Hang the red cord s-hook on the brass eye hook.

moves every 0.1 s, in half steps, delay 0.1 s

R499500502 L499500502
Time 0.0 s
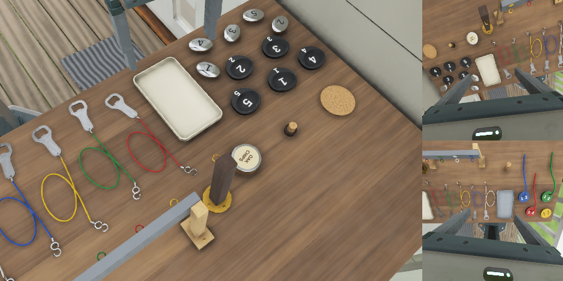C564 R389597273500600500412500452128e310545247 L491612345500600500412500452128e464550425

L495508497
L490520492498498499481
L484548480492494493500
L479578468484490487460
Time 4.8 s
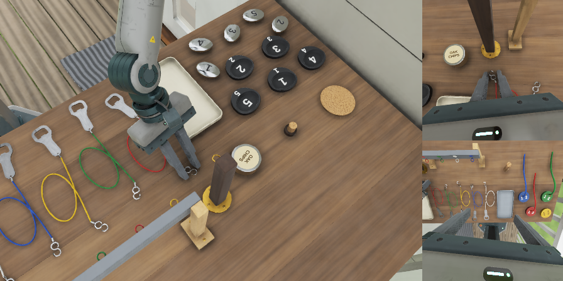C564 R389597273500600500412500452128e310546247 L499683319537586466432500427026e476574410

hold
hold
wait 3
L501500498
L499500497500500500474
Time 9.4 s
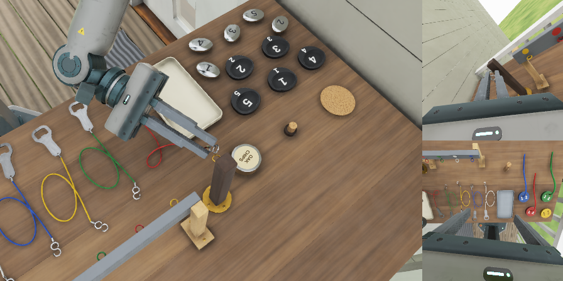C564 R389597273500600500412500452128e310546247 L508636311585517450451558435015e476574407

L502510497
L499510497
L497508498
L496508500
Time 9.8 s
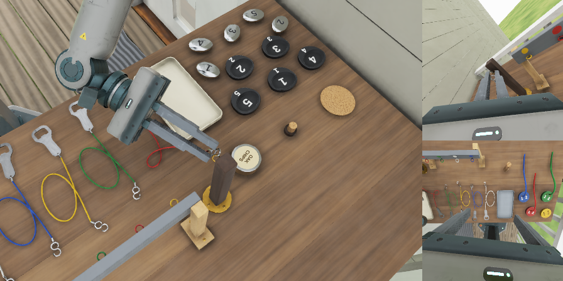C564 R389597273500600500412500452128e310546247 L509638310585517450451558435015e477574405

L493508501
L492506502e501494487
L492504502e500496491
L493502501
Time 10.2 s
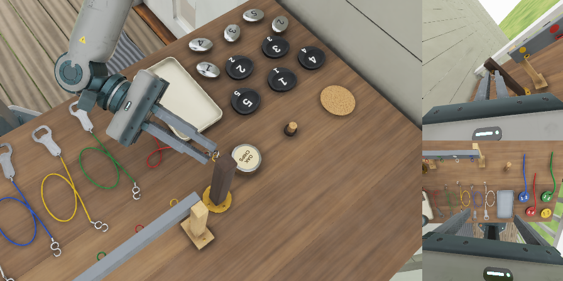C564 R389597273500600500412500452128e310546247 L508639310585517450451559436015e477574403

L495502502
hold
hold
hold
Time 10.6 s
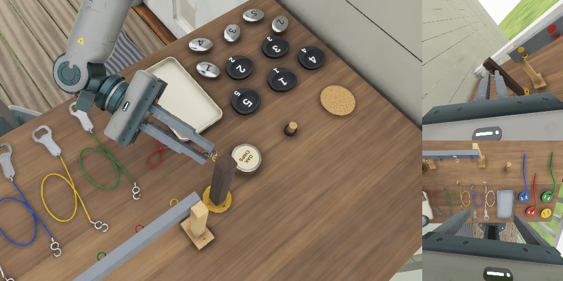C564 R389597273500600500412500452128e310546247 L507639310585517450451558435015e477574403

L499500502500500500510
L499500502500500500509
hold
hold
hold
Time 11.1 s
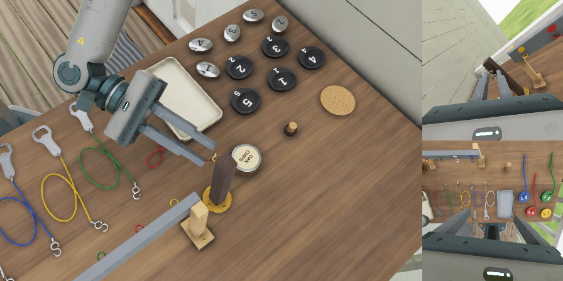C564 R389597273500600500412500452128e310546247 L507639310585517450451558436024e477574403

hold
L496500503
L493498505
L482496511501500503500
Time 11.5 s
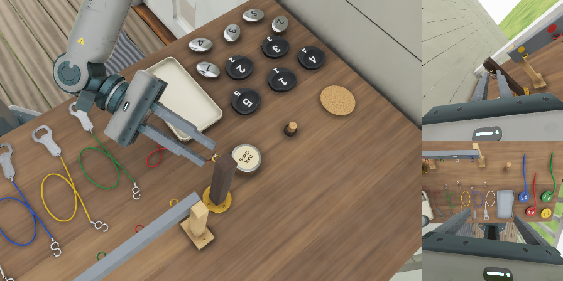C564 R389597273500600500412500452128e310546247 L507639310585517450451558436024e477574403

L471492518503500504500
L460484526506498510510
L455478532512498520500
L454470534516500529513
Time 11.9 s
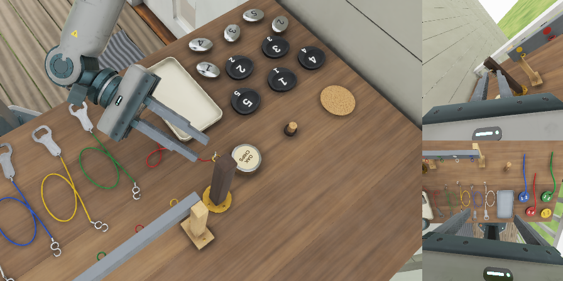C564 R389597273500600500412500452128e310546247 L502638313585521451449558437034e476573409

L456466533520500534500e478498593
L457462531521500537514
L459458528521500537500
L462456527519500536508
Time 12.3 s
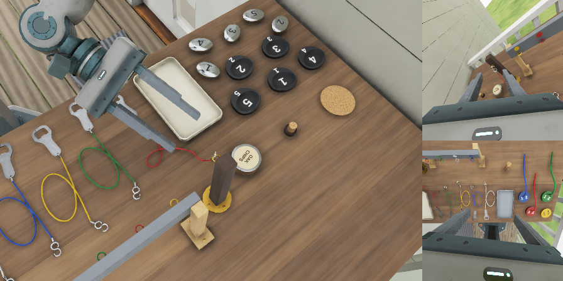C564 R389597273500600500412500452128e310546247 L495632319578543455438554443061e472573424

L465456526518500533500
L470462525515500527500
L478468520511500518500
L485478515506500510500
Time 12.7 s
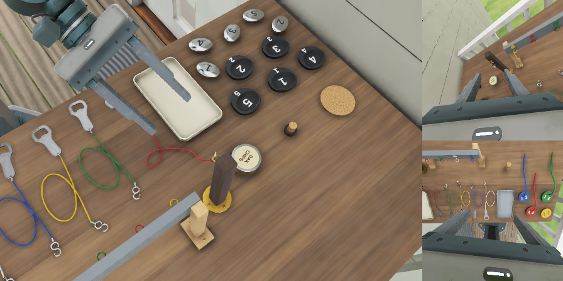C564 R389597273500600500412500452128e310546247 L490624323568561460428547449069e470571430

L491488509
hold
hold
L499500502
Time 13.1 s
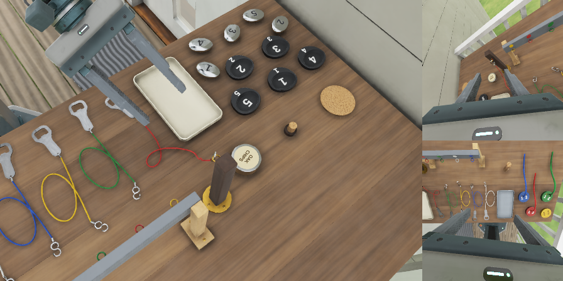C564 R389597273500600500412500452128e310546247 L488622324566564461427545449069e469570431

hold
hold
hold
hold
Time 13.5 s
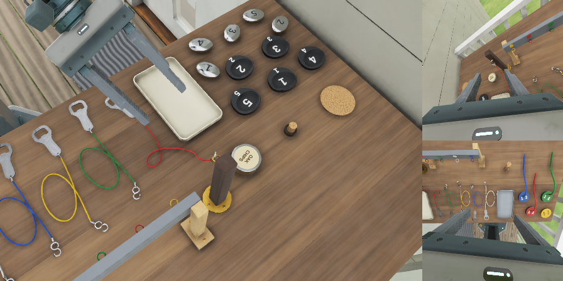C564 R389597273500600500412500452128e310546247 L488622324567564461427546449069e469570431

hold
hold
hold
hold
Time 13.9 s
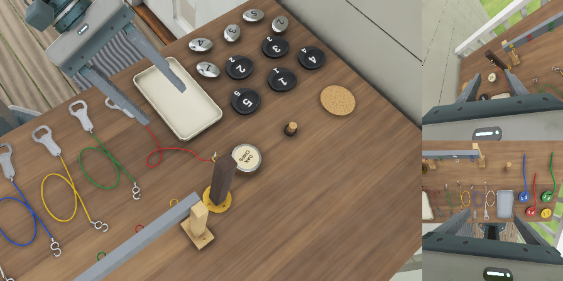C564 R389597273500600500412500452128e310546247 L488622324567564461427546449069e469570431

done
